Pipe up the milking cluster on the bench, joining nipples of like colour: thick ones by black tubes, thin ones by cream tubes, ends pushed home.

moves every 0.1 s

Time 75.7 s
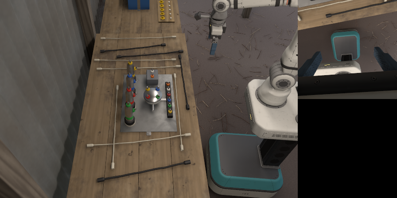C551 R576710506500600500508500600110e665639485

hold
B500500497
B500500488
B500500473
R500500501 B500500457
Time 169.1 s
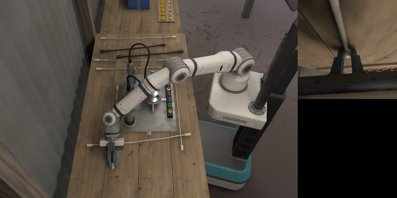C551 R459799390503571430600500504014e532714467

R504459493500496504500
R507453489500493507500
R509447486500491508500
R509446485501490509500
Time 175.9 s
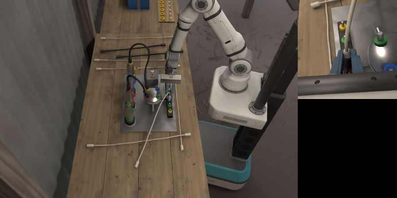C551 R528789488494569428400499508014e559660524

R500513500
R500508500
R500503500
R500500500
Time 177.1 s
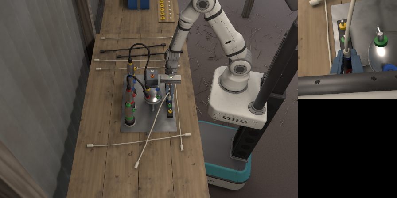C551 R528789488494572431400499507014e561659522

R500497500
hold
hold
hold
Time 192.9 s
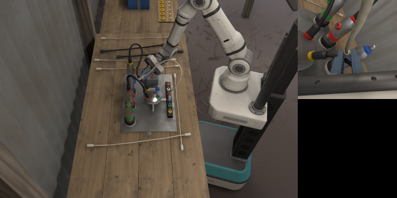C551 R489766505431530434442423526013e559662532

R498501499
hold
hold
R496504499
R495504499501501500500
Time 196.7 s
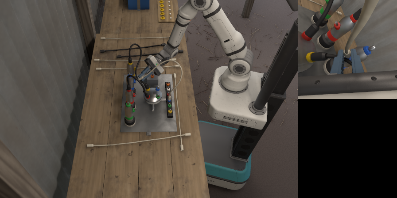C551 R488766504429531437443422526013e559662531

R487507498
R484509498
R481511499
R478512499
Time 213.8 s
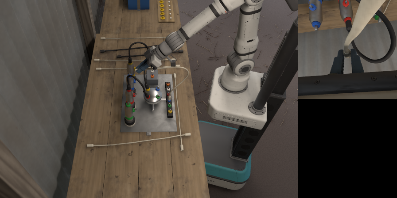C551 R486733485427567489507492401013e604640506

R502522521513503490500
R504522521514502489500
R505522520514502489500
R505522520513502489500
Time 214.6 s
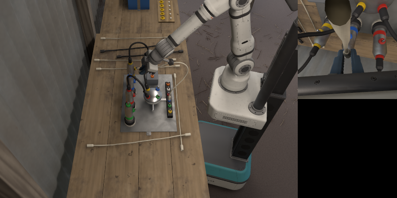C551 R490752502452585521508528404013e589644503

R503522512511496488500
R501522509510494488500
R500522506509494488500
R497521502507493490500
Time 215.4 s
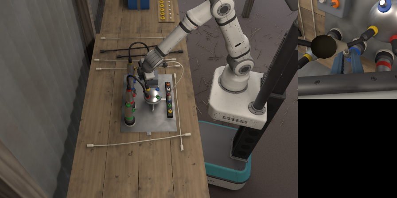C551 R489767506470590533530541414013e573651500

hold
hold
hold
R500499500
hold
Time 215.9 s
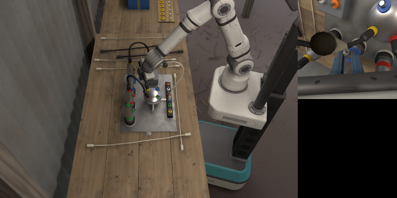C551 R489767506470590533530541414013e573651500

R500499499
hold
hold
hold
R497502499
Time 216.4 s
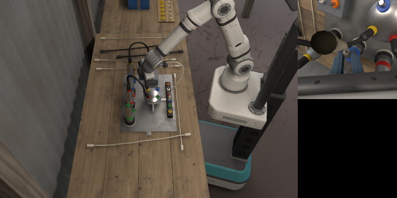C551 R489766505470590533530541414013e573651500

R494505498
R491506498
R491506499
R491506500
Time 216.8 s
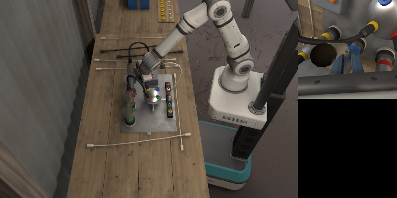C551 R486769505470590533530541414013e569653499

R490507500
R488508499500499500500
R485509500
R483511500
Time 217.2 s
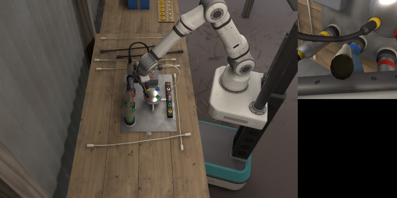C551 R483771505472590534530542414014e565655498

R483511499
R483511499
hold
R488507499
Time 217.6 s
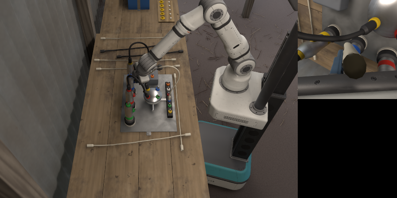C551 R483771505472590534530542414013e564656498

R494503500
R497501500
R500499500
R501498500
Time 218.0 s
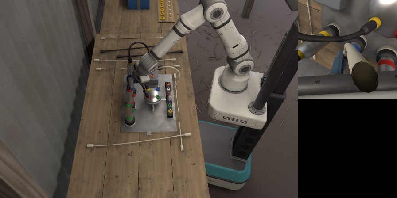C551 R483771505470590533530541414013e566655499

hold
hold
R501498500500500500510
R501498500500500500509
hold
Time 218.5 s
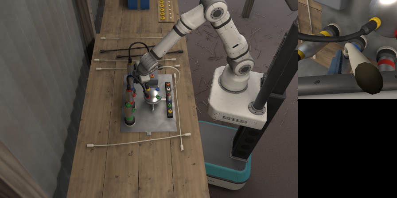C551 R483771505470590533530541414022e567654499

hold
hold
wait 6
R500501500
hold
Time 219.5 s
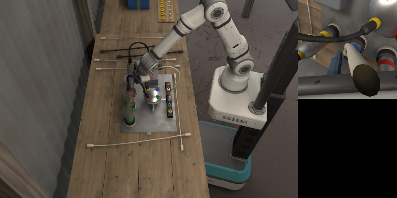C551 R483771505470590533530541414022e567654499

hold
hold
R502489496
R501478493500500500513
R495467500
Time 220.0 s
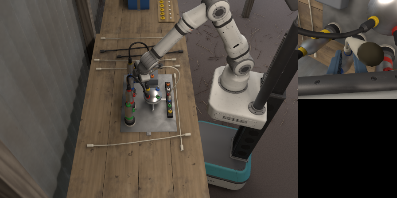C551 R483766503470590533530541414022e569653499

R487461510
R480459520
R476459524500501501500
R471464527501502508500
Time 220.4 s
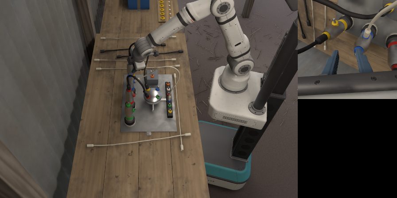C551 R476749510470590533530541414035e573650503

R466471528502503515500
R462478529503503518500
R458484530503503519500
R456492531502502519500
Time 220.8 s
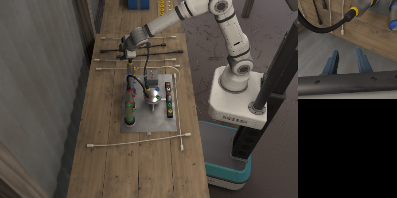C551 R460739523451579537515550414035e571651506

R456498533500500519500
R458504536497499518500
R462509538495499517500
R467514540493498513500
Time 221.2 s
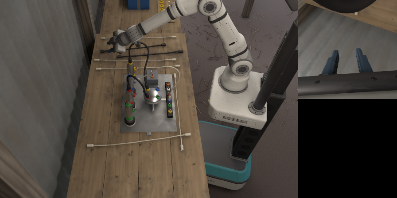C551 R443740538433565535502549413035e563656513

R472518541490497510500
R476521543489497508500
R479523544488496507500
R481524543488496507500
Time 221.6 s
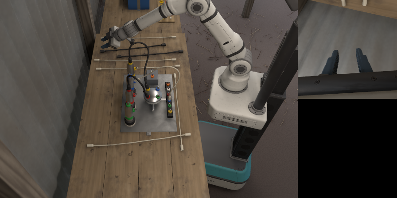C551 R432748556424561522501535406035e554665525

R482524543489495507500
R483525543489495506500
R484526543489495506500
R485527542490495504500
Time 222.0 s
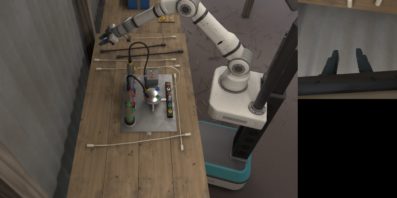C551 R425759574418556507506520402035e546677540

R487530540490495502500
R491535537491495499500
R494539534492495498500
R498539529494496497500
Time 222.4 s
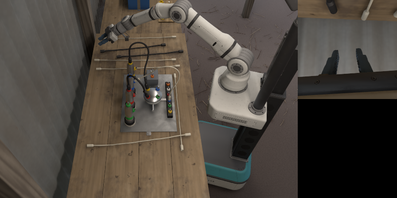C551 R421774590418557493513506401035e540697554

R500537522495497497500
R501531514497498497500
R501525508498499498500
R500514503
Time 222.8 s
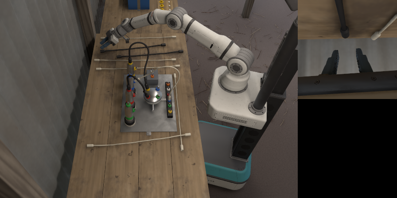C551 R421788597421560487517500401035e538711561

hold
hold
hold
R500509500
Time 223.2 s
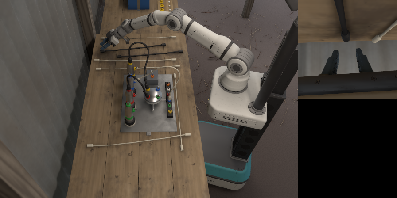C551 R421789597421560487517500401035e537712561

R501517500500499500500
R501519500
R500513500
R500511499
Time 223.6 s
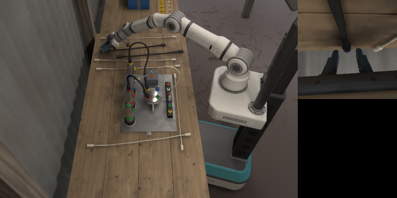C551 R421796597421560486518500402035e536717562

R500511500
R501507500
R501502500
hold
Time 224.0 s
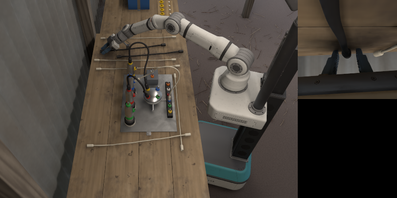C551 R421799597421560486518500402035e536719562

R500500500500500499464
hold
hold
hold
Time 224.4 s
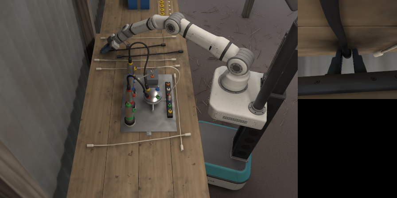C551 R421799597422561486518500402019e536719562

hold
hold
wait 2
R501489500
R502476498501500499500
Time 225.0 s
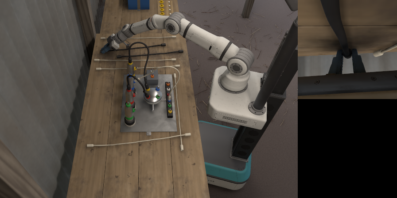C551 R421797597422561486518500402018e536718562

R506463494503499496500
R510457490505498493500
R513453488507497490500
R516452487509497488500
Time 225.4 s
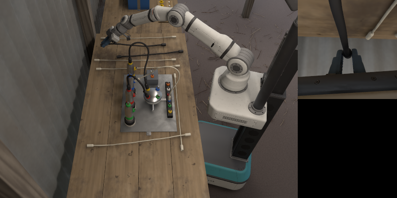C551 R425780594428568488520505402018e539701557

R516452485511497488500
R516454482513497488500
R516459480514498487500
R517464477514498487500
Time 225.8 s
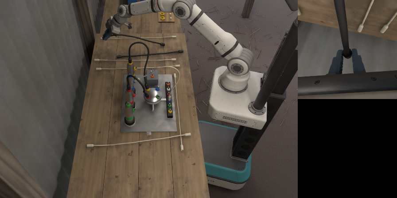C551 R431763588439579498525517405018e545684547

R517470474514499487500
R517474472514499487500
R517477469514499486500
R518480467513500485500
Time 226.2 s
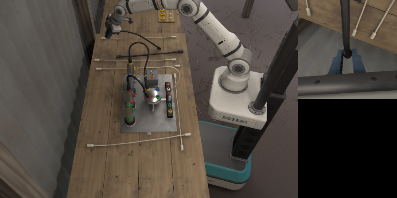C551 R438751576455588514531531410018e548673535

R518484465511501484500
R518486464510500484500
R518488464508500483500
R519489463506500481500
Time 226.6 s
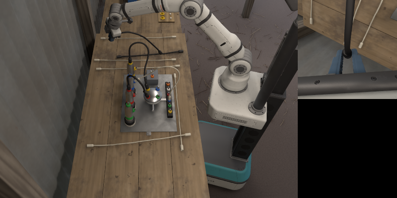C551 R447744560478593530540537416018e549669524

R518490463504499480500
R517490463502499481500
R518490463500499481500
R519490462500498480500
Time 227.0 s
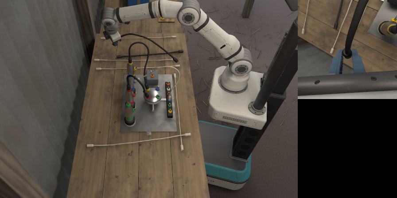C551 R455739544503594534549528418018e544673516

R519492461500497480500
R519493460499497481500
R521494457499496481500
R522498454501496481500
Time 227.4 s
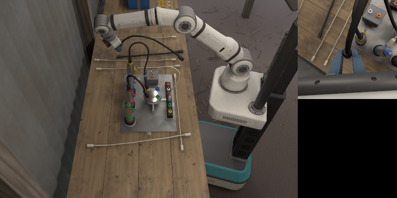C551 R463736527527590534559513420018e540678508

R523507454502496482500
R523516457503497484500
R520522465503497488500
R515526473502498491500
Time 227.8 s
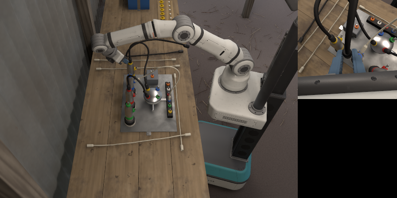C551 R472741509544580540565502424018e537682498

R509527485501499495500
R504524495
R502514499
R501504499500500500500
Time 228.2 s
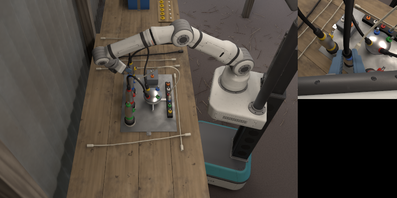C551 R474751505547578541566500425018e536685495

hold
R500499500
hold
hold
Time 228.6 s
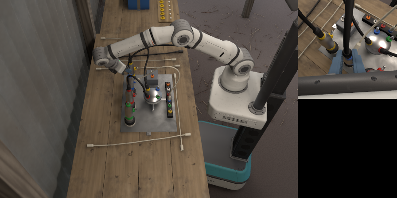C551 R474751505547578541566500425018e536685495

hold
hold
R501502500501500499500
R503505500501500498500
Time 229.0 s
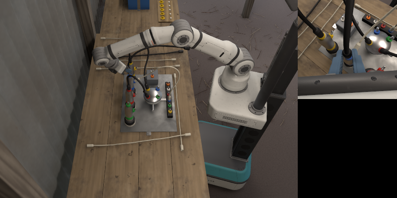C551 R474751505547578541566500425018e536685495

R502508500
R501509501
R501511501
R501512500
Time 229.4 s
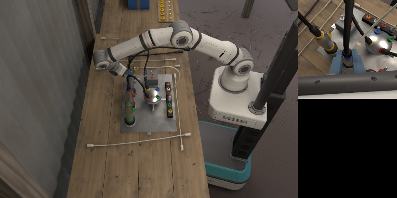C551 R475754505549577542566500425018e535686495

R500514500
R500518500
R500521500
R500523500
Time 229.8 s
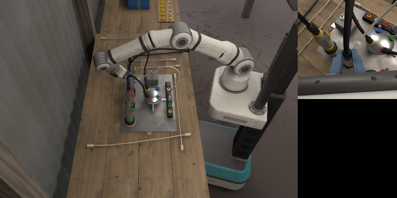C551 R475757505549576543566501425018e534688495

R500520500
R500519500
R500513500
R500506500
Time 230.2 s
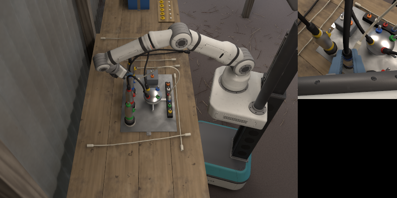C551 R475758505549575543566501425018e534689494

R499501500
R499498500
R499497500
hold
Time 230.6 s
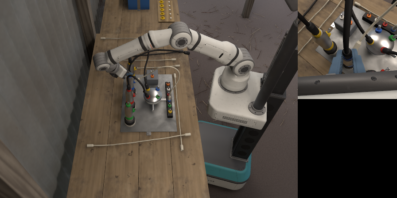C551 R475758505549576542566500425018e535688495

hold
hold
R500497500499500501510
hold
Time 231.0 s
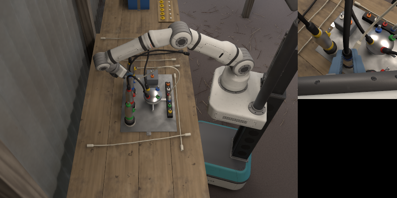C551 R475758505549576542566500425018e535687495

hold
hold
hold
hold
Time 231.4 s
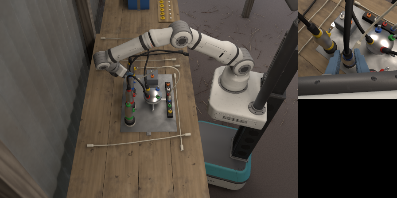C551 R475757505548577542566500425028e535687495

R500500500
hold
hold
hold
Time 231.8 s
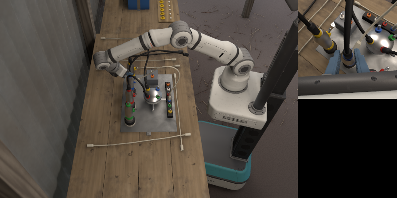C551 R475757505548577542566500425028e535687495

hold
hold
hold
hold
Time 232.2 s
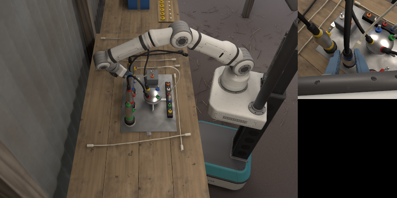C551 R475757505548577542566500425028e535687495

hold
hold
hold
hold
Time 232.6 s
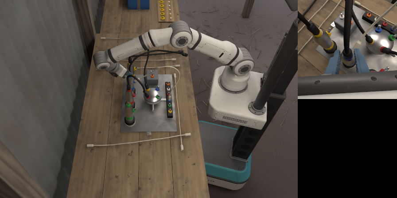C551 R475757505548577542566500425028e535687495

hold
hold
hold
hold
